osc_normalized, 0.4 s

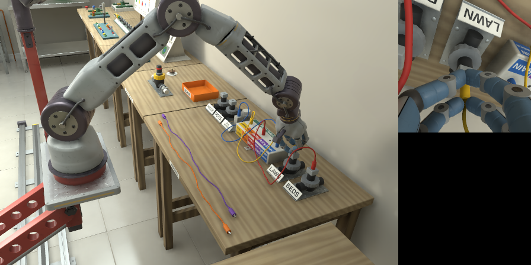R 936 -180 970, 38 17 -91, -42 91 -1, 0, tips 18 -3 145, 18 5 146, -18 8 147, -18 -8 147. Base. Camera 240 -952 1602, 35 78 -51, 92 -40 2

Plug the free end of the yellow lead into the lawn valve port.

[0.001, 0.000, -0.073, 0.000, 0.000, 0.000, 1.00, 0.000, 0.000, 0.000, 0.000, 0.000, 0.000, 0.000, 0.000, 0.000, 0.000, 0.000, 0.000, 0.000, 0.000, 0.000]
